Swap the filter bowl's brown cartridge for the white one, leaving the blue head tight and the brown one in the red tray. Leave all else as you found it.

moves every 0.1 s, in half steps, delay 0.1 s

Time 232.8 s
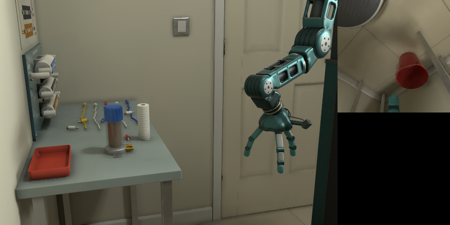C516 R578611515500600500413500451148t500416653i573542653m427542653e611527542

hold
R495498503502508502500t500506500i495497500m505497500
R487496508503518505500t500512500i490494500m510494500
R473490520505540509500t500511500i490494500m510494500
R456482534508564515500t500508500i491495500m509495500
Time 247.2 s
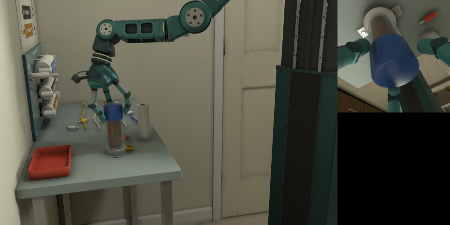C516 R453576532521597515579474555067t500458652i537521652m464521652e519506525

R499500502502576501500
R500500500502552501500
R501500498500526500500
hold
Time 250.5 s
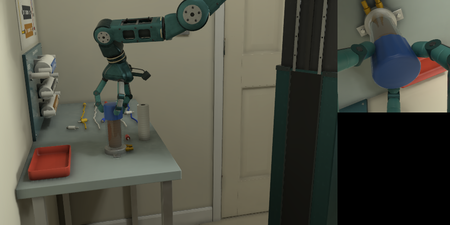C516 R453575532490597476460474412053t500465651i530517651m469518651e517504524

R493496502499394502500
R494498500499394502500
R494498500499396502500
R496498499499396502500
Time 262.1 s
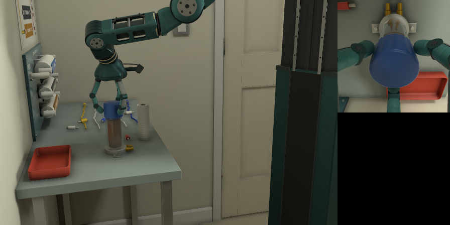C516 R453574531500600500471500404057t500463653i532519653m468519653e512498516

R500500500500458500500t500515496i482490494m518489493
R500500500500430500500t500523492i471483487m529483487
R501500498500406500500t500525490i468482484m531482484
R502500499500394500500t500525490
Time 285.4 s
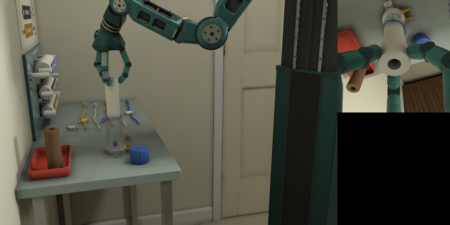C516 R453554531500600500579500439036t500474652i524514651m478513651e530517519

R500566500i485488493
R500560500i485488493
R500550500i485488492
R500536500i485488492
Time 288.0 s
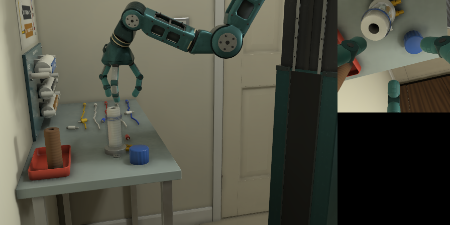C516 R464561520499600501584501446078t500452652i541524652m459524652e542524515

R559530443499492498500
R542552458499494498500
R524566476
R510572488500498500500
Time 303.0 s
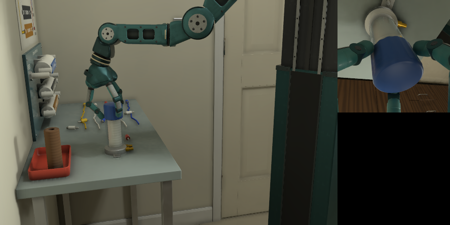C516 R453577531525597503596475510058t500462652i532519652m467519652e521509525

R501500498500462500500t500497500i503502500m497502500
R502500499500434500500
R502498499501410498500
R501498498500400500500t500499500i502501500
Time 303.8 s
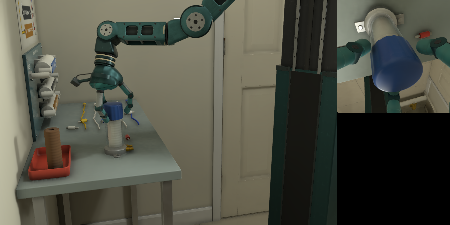C516 R453577531505597526519474595067t500458652i536521652m464521652e519508525

R504498501500396500500
R504498501500394500500
R502498501501394498500
R501500502501396498500
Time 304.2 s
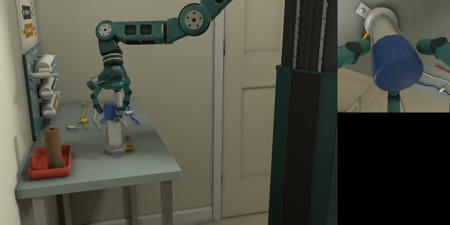C516 R453576531485596521445474579067t500458652i536521652m464521652e517506525

R501500502500396500500
R501498502500396500500
R501498502501396498500
R499500502501396498500
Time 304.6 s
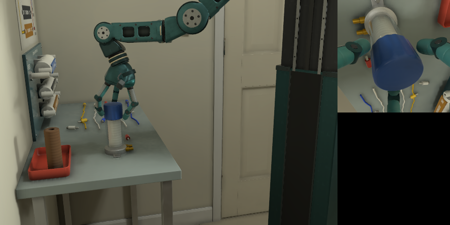C516 R453576532474597504405474516067t500458652i536521652m464521652e516505525

R498500501500394500500
R498498501500394500500
R499498502500396500500
R498500499500396500500
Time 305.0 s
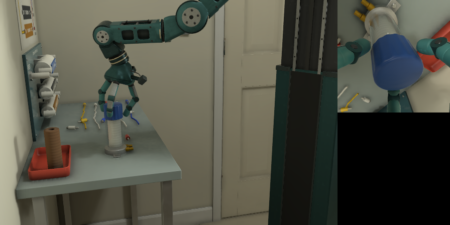C516 R453576532479597484422474443067t500458652i536521652m464521652e516505525

R498500499500394500500
R498500499502394501500
R498500501502396501500
R498500499500396500500
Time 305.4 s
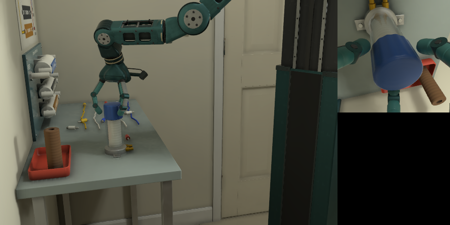C516 R453576532497597474487474404067t500458652i536521652m464521652e518507524

R496498499500396500500
R498498499500396500500
R499500498499396502500
R499500498499396502500
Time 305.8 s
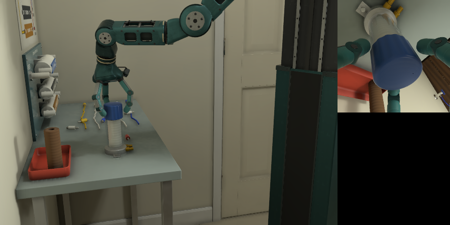C516 R453576532515597478552474418067t500458652i536521652m464521652e519508524

R499500498500402500500
R498498499499424502500
R500500500499450502500
R502500501500476500500
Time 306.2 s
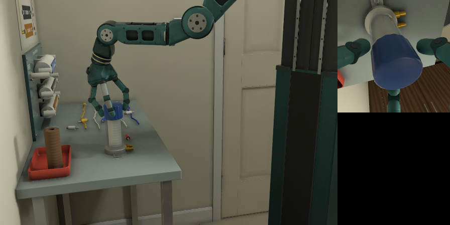C516 R453576531524597491591474466067t500458652i536521652m464521652e520509524

R500500500500492500500
hold
hold
R502500501500502500500t500502500i498499500m502499500
R502500501500504500500t500508500i493496500m507496500
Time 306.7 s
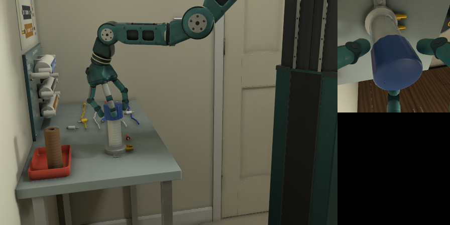C516 R453576532525597493593475473067t500458652i536521652m464521652e520509524

Rt500505500i497498500m504498500
R500498500500506500500t500506499i492495498m509495498
R500500500500520500500t500515495i481489493m519489493
R500500500500538500500t500524491i471483486m529483486
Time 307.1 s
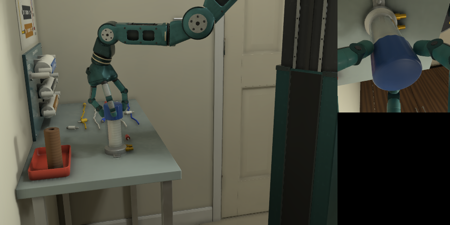C516 R453576532524597492592475470058t500463652i532518652m468519652e520509524

R501498502500566500500t500524491i471483486m529483486
R501498502500590500500
R503498503501600498500i472484487
R504498501501604498500
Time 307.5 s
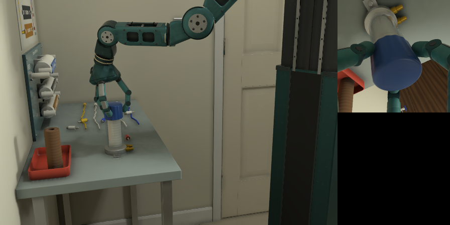C516 R453576532518597482568475431054t500464651i530517651m470518652e520509524

R504498501500606500500
R504498501500606500500
R504498501498604499500
R502498499498604499500
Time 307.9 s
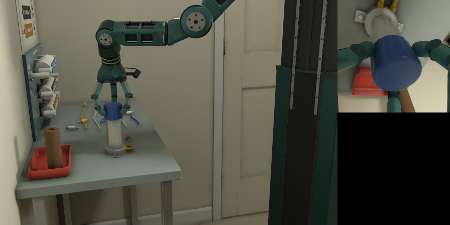C516 R453576532497597475489475404054t500464651i530517651m470518652e518507524

R502498499498606499500
R502498499500606500500
R502498499500604500500
R501498498498604499500
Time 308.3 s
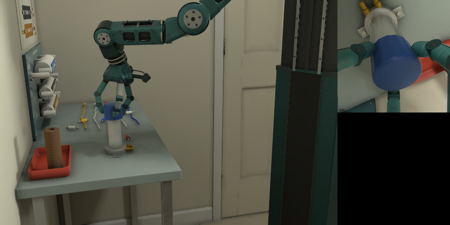C516 R453576531479597485423475441054t500464651i530517651m470518652e517506524

R501498498498606499500
R501498498499604502500
R501498498499604502500
R499498498499606502500
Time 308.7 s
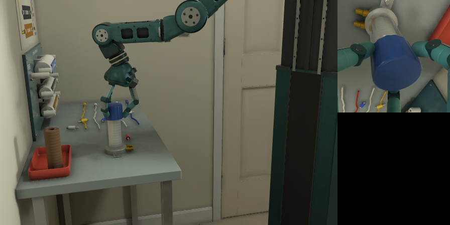C516 R453576531474597501403474504054t500464651i530517651m470518652e516505525

R499498498500606500500
R498498499499606502500
R498498499499606502500
R498498499499604502500
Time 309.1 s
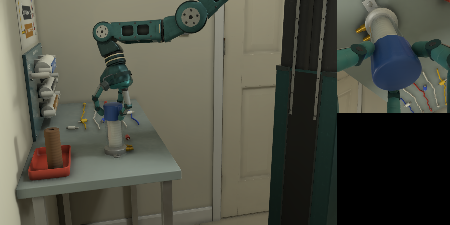C516 R453577531483597519436475572054t500464651i530517651m470518652e516505525

R498498499501606502500
R498498501502606501500
R498498501502606501500
R498498501501606502500
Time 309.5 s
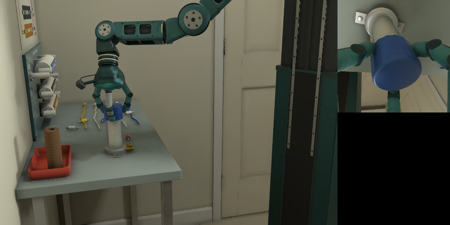C516 R453577531503597525507475596054t500464651i530517651m470518652e518507526

R498498501501604502500
R499498504502604501500
R499498504504604501500t500523492i473483487m528482486
R499500504504598501500i473483487m528482486
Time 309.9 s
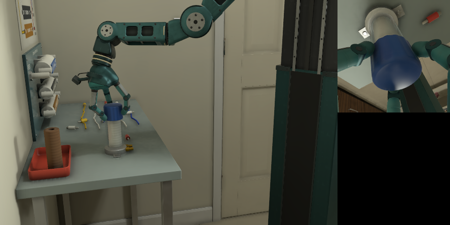C516 R453577531522597513580475555054t500464651i530517651m470518652e520509525

R499498502502576501500i473483487m528482486
R499498502502552501500i473483487m528482486
R500498500502526499500i473483487m528482486
R500498500502508499500i473483487m528482486
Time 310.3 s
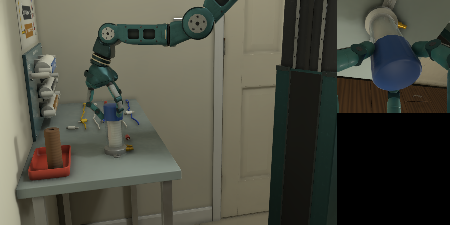C516 R453577531525597502596475509054t500464651i530517651m470518652e521509525

Ri473483487m527482486
Ri473483487m528482486
Ri473483487m527482486
Ri473483487m527482486
Ri473483487m527482486
R500496500i473482487m527482486
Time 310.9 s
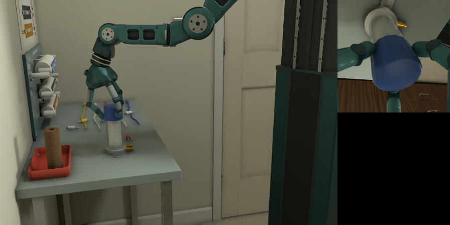C516 R453577531525597502596475507054t500464651i530517651m470518652e521510524

Ri473482486m527482486
Ri473482486m527482486
Ri473482486m527482486
Ri473482486m527482486
Rt500512497i486491495m515490495
R500496500500498500500t500501500i499500500m501500500
Rt500499500i501500500m499500500
R500498500501498498500t500499500i501501500m499501500
R500498500501488498500t500498500i501501500m499501500
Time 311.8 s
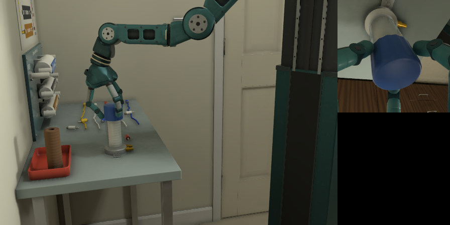C516 R453576531525597503596475508059t500462652i532519652m467519652e520509524

R501498498500472500500t500498500i502501500m499501500
R502500499500448500500t500497500m498501500
R505502497498420499500t500499500
R503500497498404499500t500499500i502501500m498501500
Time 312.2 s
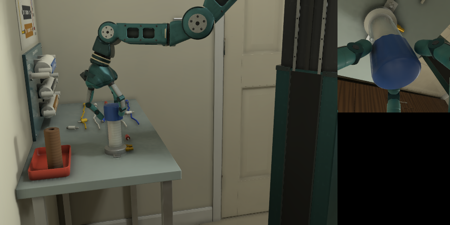C516 R453576531524597511589474537062t500459652i534519652m466520652e520509525

R501498498500398500500i502501500m498501500
R502498499500396500500t500499500i502501500
R502500499500394500500
R502500501500394500500
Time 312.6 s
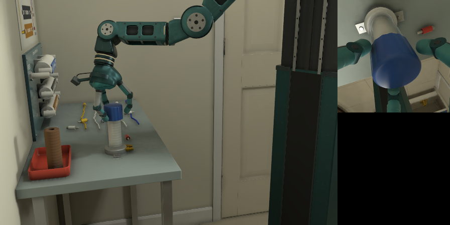C516 R453576531507597525528474592066t500459652i536521652m464521652e519508525

R504500501498396499500
R504500501499396498500
R504498501501394498500
R502498501500396500500
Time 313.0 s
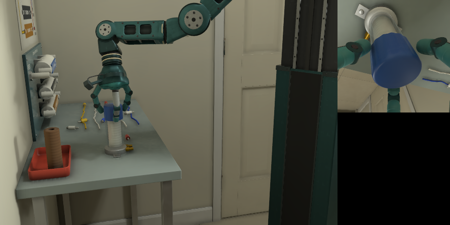C516 R453576531489597524462474589066t500459652i536521652m464521652e518507526

R501500502500396500500
R501500502500396500500
R501498502501396498500
R499498502501394498500
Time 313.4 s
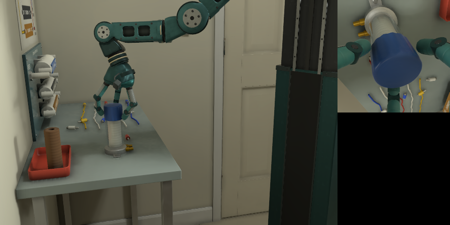C516 R453576532475597507407474526066t500459652i536521652m464521652e516505525

R499498502500394500500
R499500502500394500500
R500500500500396500500
R498498499500396500500
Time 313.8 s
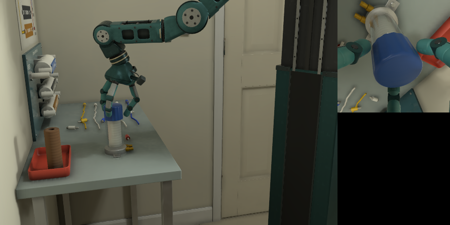C516 R453576532478597486417474451066t500459652i536521652m464521652e516505525

R498500501500396500500
R496500501502394501500
R498500499502394501500
R498500499500396500500
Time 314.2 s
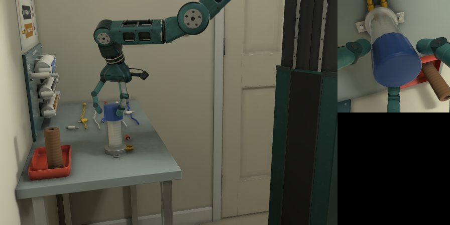C516 R453576532492597475469474409066t500459652i536521652m464521652e517506524

R498498499500396500500
R498498499500396500500
R499500498499396502500
R497500497499396502500
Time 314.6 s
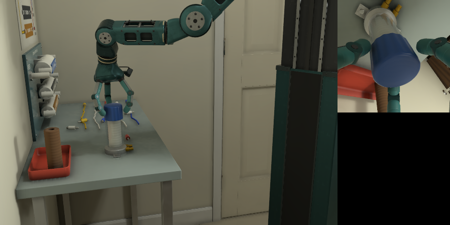C516 R453576532512597477543474414066t500459652i536521652m464521652e519508524

R499500498500398500500
R498498499500414500500
R500500500499436502500
R500500500499462502500
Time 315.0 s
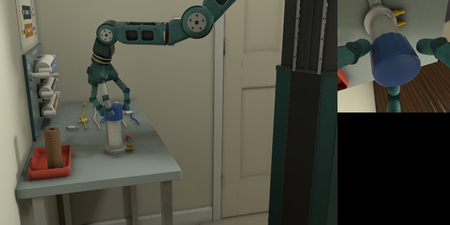C516 R453575532524597490589474462066t500458652i536521652m464521652e520509524

R500500500500484500500
hold
hold
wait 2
R502500501
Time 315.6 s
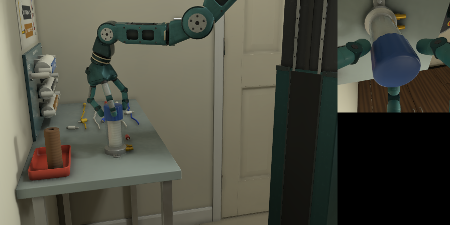C516 R453576532525597493593474473066t500458652i536521652m464521652e520509524

hold
hold
R501502498
hold
R500500500
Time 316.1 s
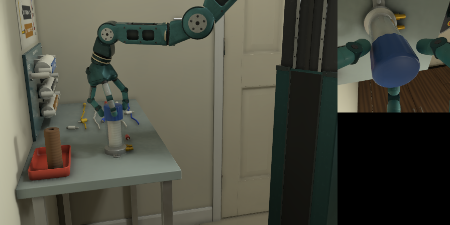C516 R453576531525597493593474473066t500458652i536521652m464521652e520509524

Rt500505500i496498500m505497500
R500500500500502500500t500510500i491495500m509495500
R500500500500504500500t500503500i496498499m504497499
Rt500510498i487493496m513492496
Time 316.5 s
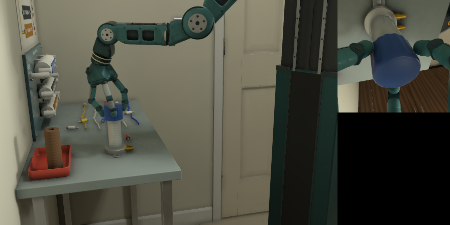C516 R453576532525597493592474472057t500463652i532518652m468519653e520509524

R502500501500512500500t500519493i477486490m524486489
R502500501500530500500t500524490i471483486m530483485
R501500502500554500500t500523491m529483486
R503498503500582500500
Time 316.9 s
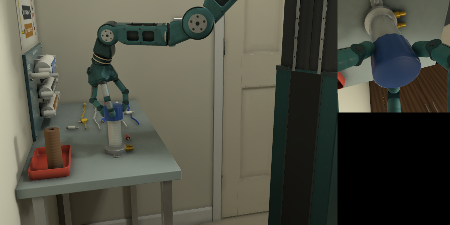C516 R453576532522597487583474451054t500465651i530517651m470518652e520509524

R505498504500600500500
R506498502501608498500
R504498501501608498500
R504498499500608500500
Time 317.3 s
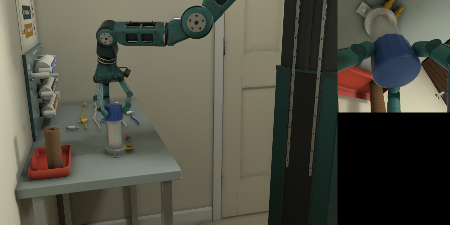C516 R453576532507597475524474406054t500465651i530517651m470518652e519508524

R504498499500608500500
R504498499498608499500
R504498499498608499500
R503498497500608500500
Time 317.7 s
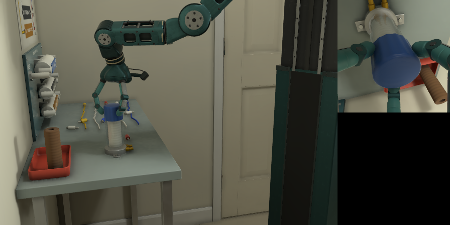C516 R453576532488597477456474414054t500465651i530517651m470518652e518507524

R503498497500608500500
R503498497498608499500
R501498496498608499500
R501498496500608500500
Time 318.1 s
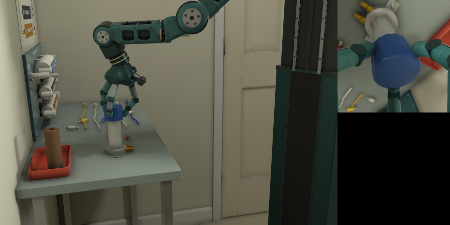C516 R453576531475597496405474484054t500465651i530517651m470518652e516505524

R501498498500608500500
R499498498499608502500
R499498498499608502500
R499498498499608502500
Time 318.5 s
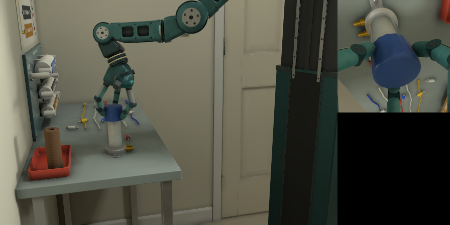C516 R453576531479597516423474559054t500465651i530517651m470518652e517505525

R498498499500610500500
R498498499500608500500
R498498501499608502500
R498498501501610502500
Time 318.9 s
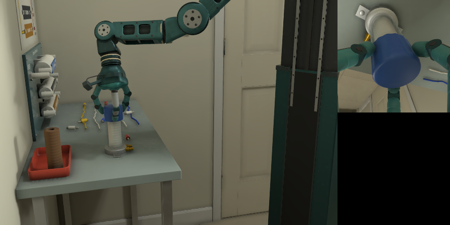C516 R453577531495597525481475595054t500465651i530517651m470518652e517506525

R498498501502600501500
R498498501500588500500
R499498502500570500500
R499498502502550501500
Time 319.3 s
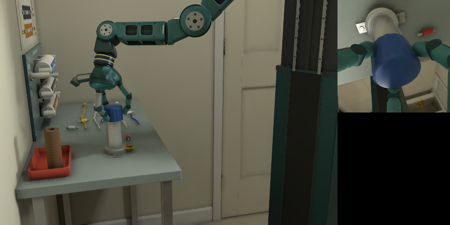C516 R453577531513597521549475584054t500464651i530517651m470518652e519508525

R500498500502538501500
R500498500502536501500
R499498502502536501500
R499498502500536500500
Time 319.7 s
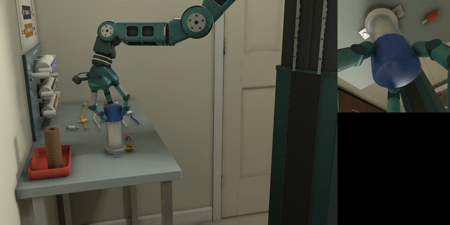C516 R453577531519597517571475565054t500464651i530517651m470518652e520509525

R499498502500538500500
R499498502502538501500
R502498501502532501500
R502500499500494500500
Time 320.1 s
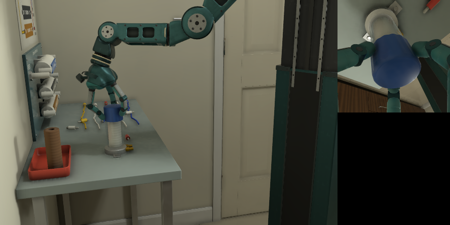C516 R453577531522597511587475543053t500465651i530517651m469518652e521509525

hold
hold
R502500499501500498500
hold
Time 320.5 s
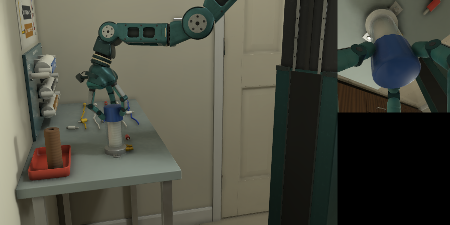C516 R453577531521597513583475549053t500465651i530517651m469518652e521509525

Rt500515495i480488492m521487491
R502498499t500504499i494496498m507496498
Rt500499500i501500500m499500500
R502498499t500499500
R502496499t500499500i501501500m499501500
R500496500498500499500t500499500i501501500m498501500
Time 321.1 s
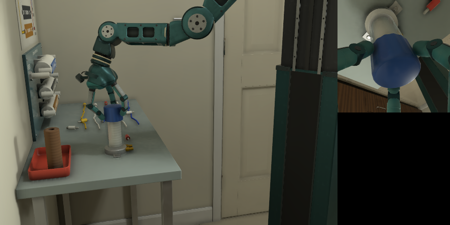C516 R453577531521597513583475550058t500462651i532518652m468519652e520509525

R500494500t500494500i506503500m494503500
R500482500t500486500i513507500m489506500
R500468500t500483500i515509500m486508500
R500448500t500489500
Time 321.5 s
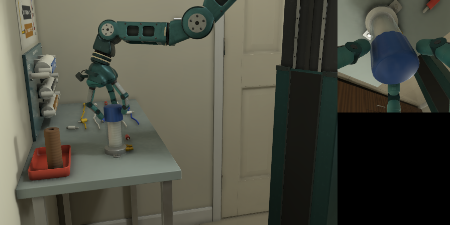C516 R453574531522597512583475550077t500452652i540523652m460523652e521509525

R502430501t500496501i505503500
R502422501t500499501
R500426500
R500444500
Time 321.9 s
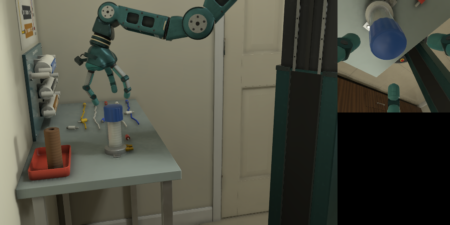C516 R453561531521597512583476550094t500444652i548528652m452528652e521509525

R500466500
R500484500
hold
hold
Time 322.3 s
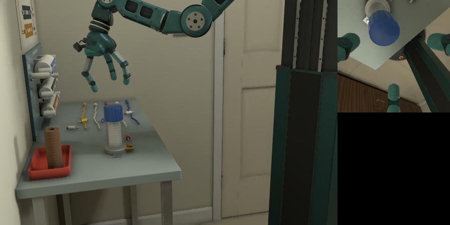C516 R453552531521597512583475550095t500444653i548528652m452528652e519508525

hold
hold
hold
hold
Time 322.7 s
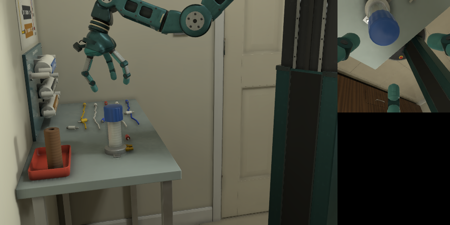C516 R453552531522597512583475550095t500444653i548528652m452528652e519508525

hold
hold
hold
